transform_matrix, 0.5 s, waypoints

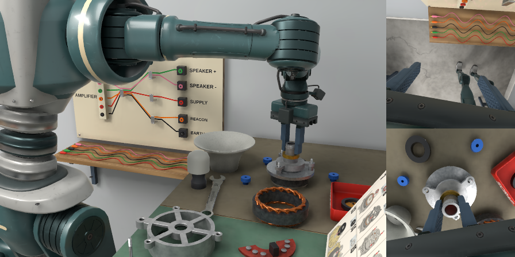R 443 -444 98, 1 -1 -100, -28 -96 0, 29. L 442 372 251, 0 0 -100, 0 -100 0, 110. Base. Camera -543 -737 481, 81 49 -31, 51 -86 -2
right matrix: 0.959 -0.284 0.008 0.443 -0.284 -0.959 -0.005 -0.444 0.009 0.003 -1.000 0.098; gripper: 0.029
left matrix: 1.000 0.000 0.000 0.442 0.000 -1.000 0.000 0.372 0.000 0.000 -1.000 0.251; gripper: 0.110
base: 0.000 0.000 0.000

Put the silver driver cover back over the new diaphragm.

right matrix: 0.962 -0.275 0.005 0.445 -0.275 -0.962 -0.003 -0.437 0.005 0.001 -1.000 0.096; gripper: 0.021
